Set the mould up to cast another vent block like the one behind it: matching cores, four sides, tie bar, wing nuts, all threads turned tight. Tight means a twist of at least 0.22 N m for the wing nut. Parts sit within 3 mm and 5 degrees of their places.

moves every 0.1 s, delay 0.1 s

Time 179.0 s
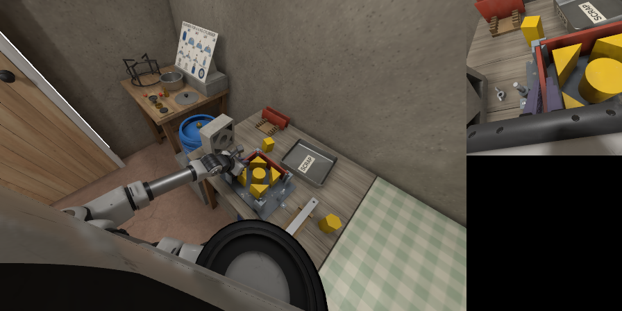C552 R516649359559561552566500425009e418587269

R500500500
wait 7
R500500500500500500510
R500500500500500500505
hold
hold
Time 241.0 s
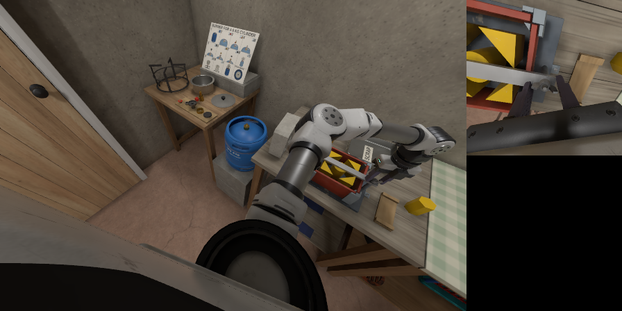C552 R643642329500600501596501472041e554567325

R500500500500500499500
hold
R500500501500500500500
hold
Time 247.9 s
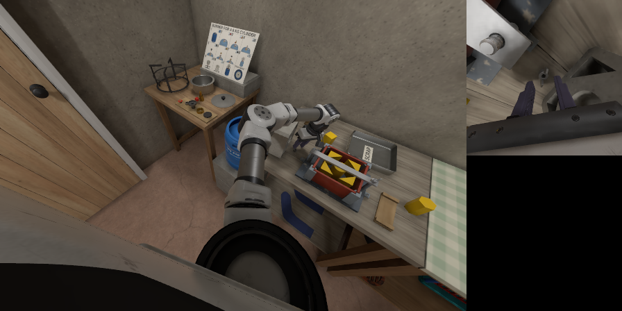C552 R586657388484598514404488474034e517576339

R499519501
R499515501
R499508500
hold
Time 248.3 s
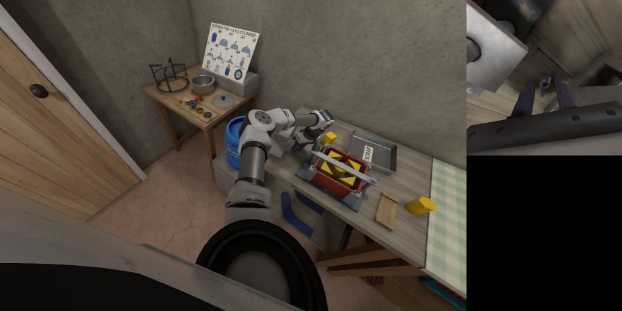C552 R585664388484598514404488474034e518580339

hold
R500501500500500500466
hold
hold
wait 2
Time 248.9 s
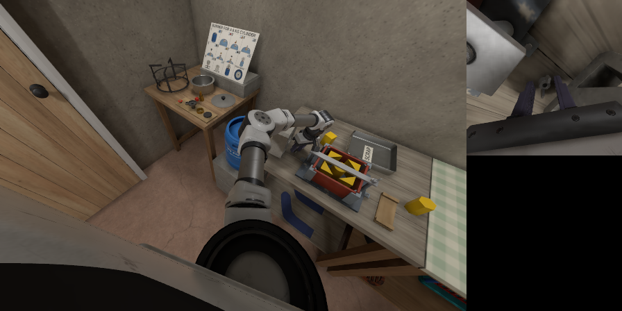C552 R585664388484598514404488474027e518580339

hold
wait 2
R500488500
R500473500
R500454500
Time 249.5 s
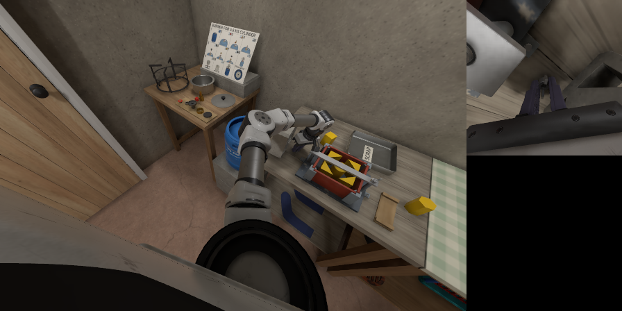C552 R585663388484598514404488474017e517580339

R501444498500497500500
R505443491501488499500
R509450484501479498500
R512463479501472497500
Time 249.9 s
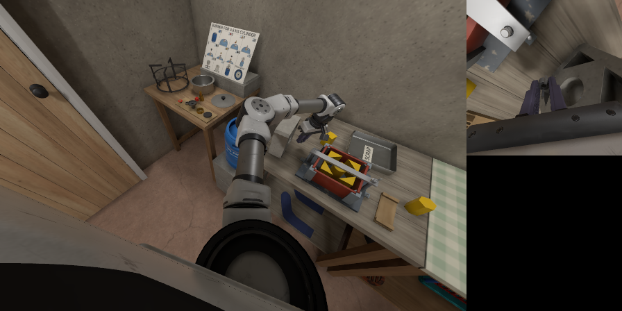C552 R586643387484598514406489467017e515569339

R514475477502468497500
R514487477503467497500
R515492477503467497500
R514499477503468497500
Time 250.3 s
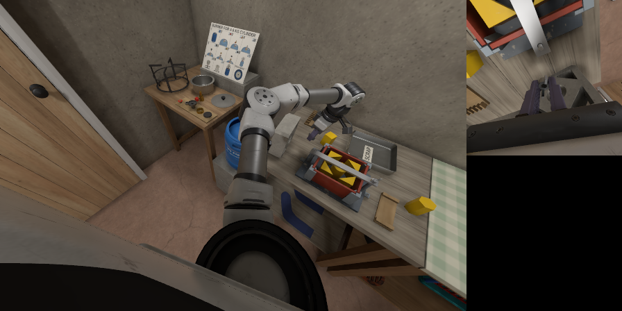C552 R591632378483598510427495431017e517562338

R513505479503470498500
R509512485502477499500
R506515490501485499500
R503512495500493499500
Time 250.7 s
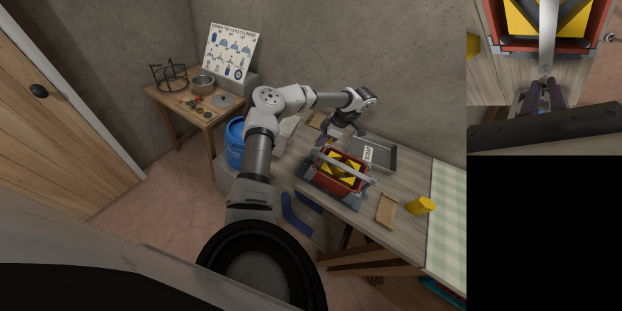C552 R596633370483598508460500408017e520562337

hold
hold
hold
R499501499501500500500
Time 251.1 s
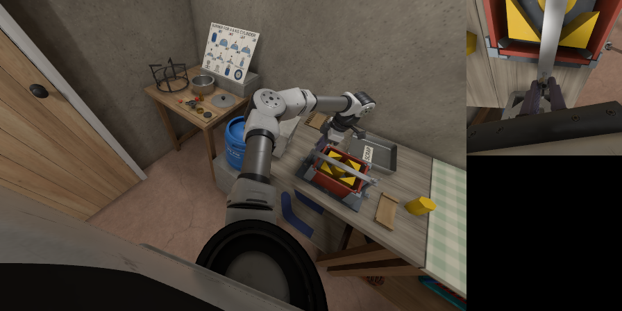C552 R597636369484598506466501406017e521564338

R499503499
R499506499
R499507500
R500508500
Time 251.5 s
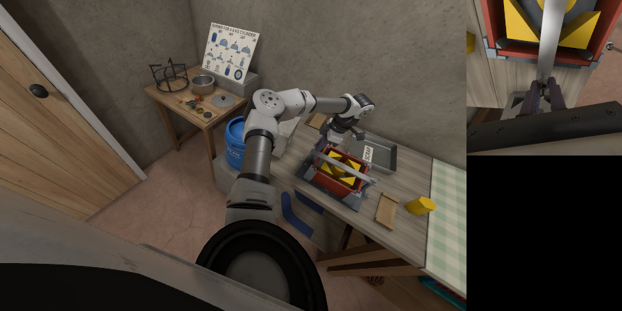C552 R596638368484598507466501406017e520564338

R500508500
R500507500
R500506500500502500500
R500503500500514500500
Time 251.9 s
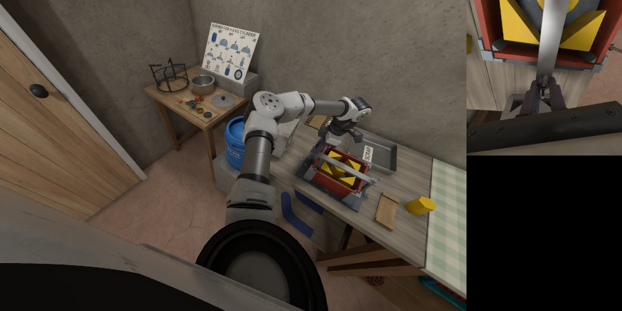C552 R596640368483598507466501406017e520566338

R500501500500528500500
R500500500500543500500
R500500500500553500500
R500500500500557501500
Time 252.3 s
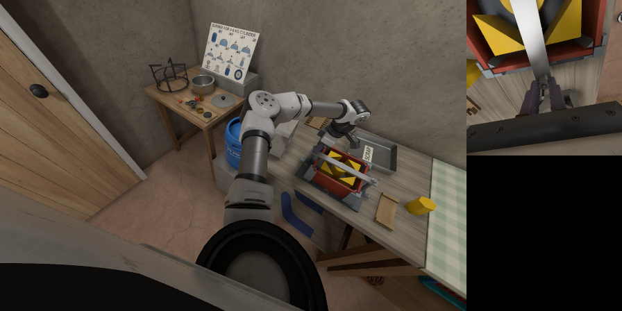C552 R596641368488598514429501430017e518565338

R500500500500558501500
R499500500500559501500
R499500500500559501500
R499500500500558501500
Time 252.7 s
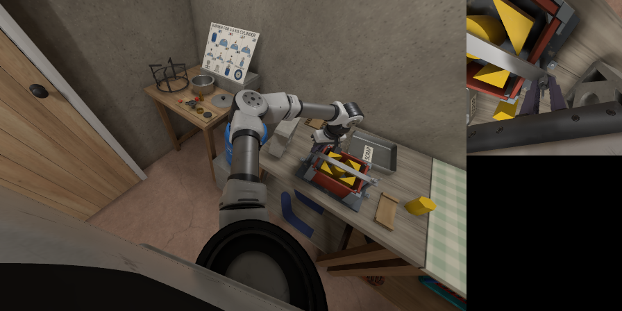C552 R597641368501598519400500504017e510565339

R499500500500556501500
R499500500501548501500
R498500501501536501525
R498500501501520501500
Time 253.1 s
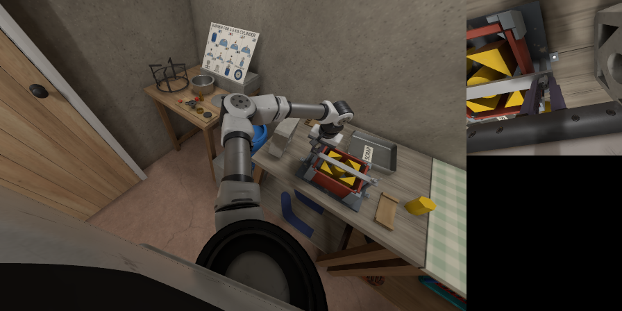C552 R597641368512598514427500569017e503568339

R498500501500507501500
hold
hold
hold
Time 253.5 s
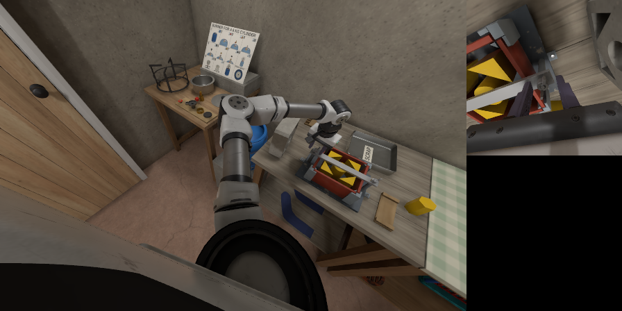C552 R597641369513598512436499577042e502569339

R500500500499499501500
R506499501494496507500
R514499502488492513500
R521499501490487510500
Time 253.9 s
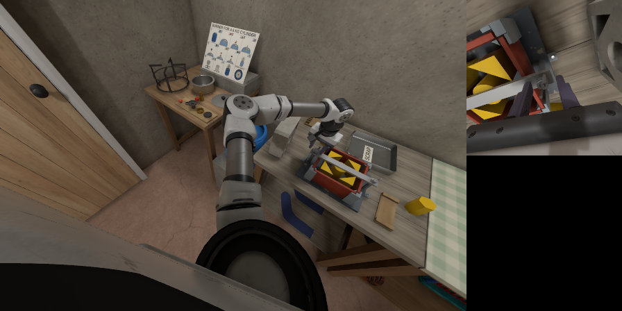C552 R598641369507599508433499574042e505569339

R521500500495484504500
R518499496499482501500
R515499491500482500500
R508500487501482500500
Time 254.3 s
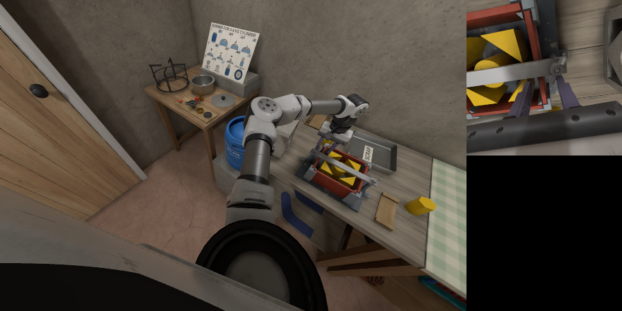C552 R606641368499600501418499557042e521570338

R500500484500483499500
R493500484500483500500
R490500484500482500500
R486500492500482500500
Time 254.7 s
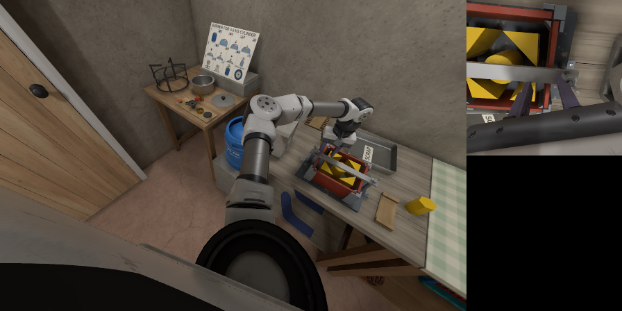C552 R606641362499600501407499536041e520568338

R482500502500482500500
R483501512500483500500
R486501518500482500500
R492500523500482500500
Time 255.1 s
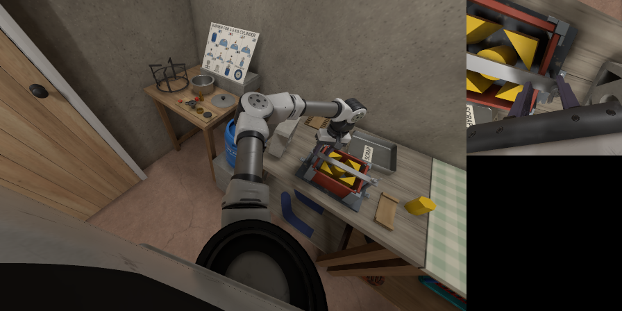C552 R600641364500600502401500512041e514567339

R497500526500482500500
R504500525500483500500
R509501521500483500500
R516500513500483500500
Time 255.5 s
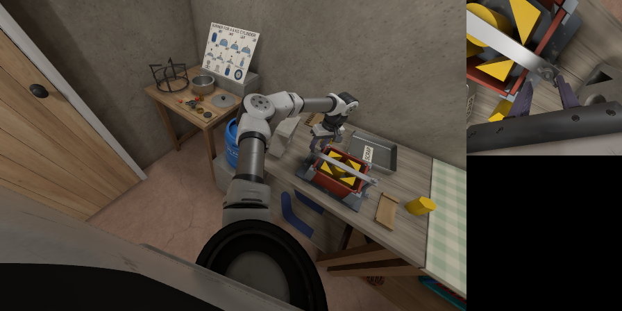C552 R599641373500600501401500487042e515568339

R518500507500483500500
R517500497500483499500
R513500489501482499500
R509500484501482500500
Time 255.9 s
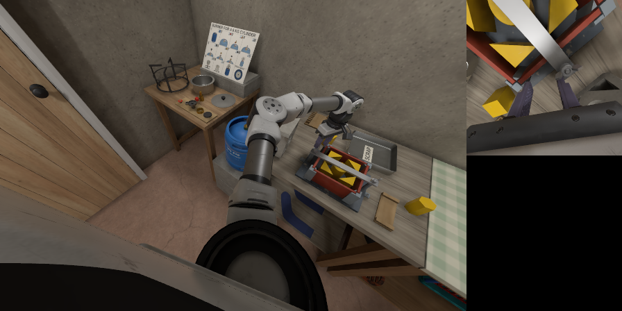C552 R605641375500600501407500463042e523569338

R506500482500483500500
R498500483499483500500
R490500487500483500500
R490500493500489500500
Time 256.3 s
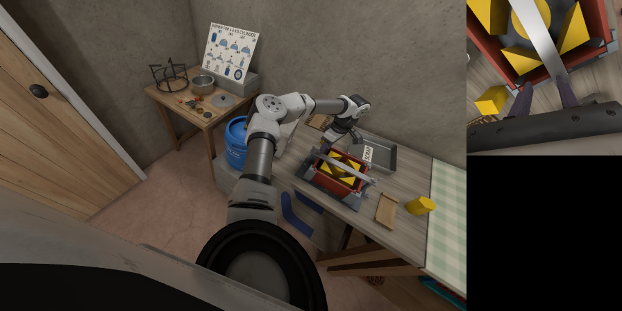C552 R606641369500600501419500442041e522567338

R495500496
hold
hold
hold
R494500500499496500500
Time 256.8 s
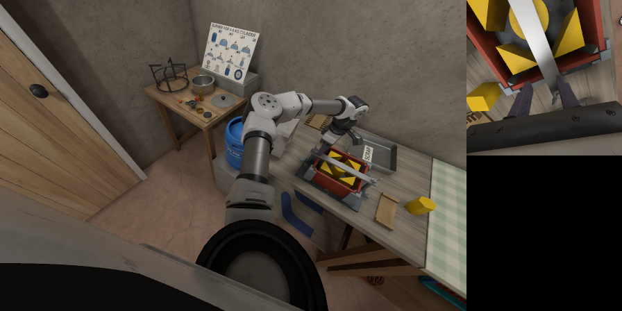C552 R604641367500600501423501436041e519566338

R489500500499491500500
R483500505499487500500
R481500511500485500500
R480501516500483500500
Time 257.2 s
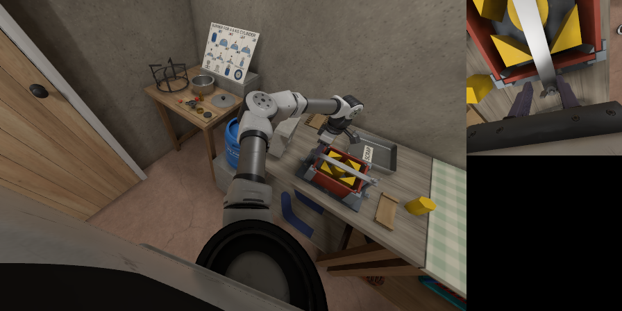C552 R600641368500600500432500427041e516566339

R482501518500483500500
R489500520500483500500
R498500520500483500500
R507500517500483500500
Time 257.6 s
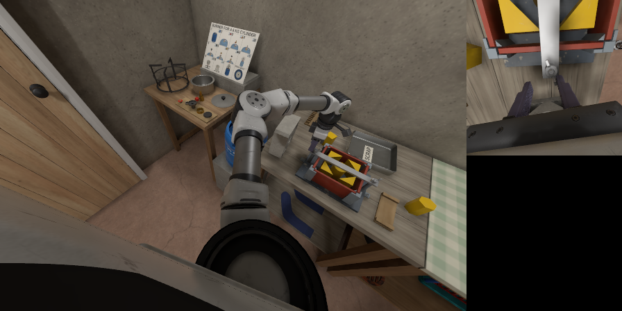C552 R594641375500600500451500413042e512566339

R511500512500483500500
R515500505500483500500
R517500498500483500500
R517500493500484500500
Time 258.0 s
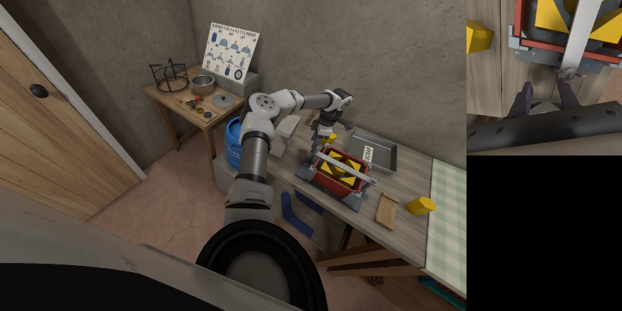C552 R598642379500600500473500404042e518567338

R514500489501483500500
R506500485501483500500
R498500482500483500500
R489500484499483500500
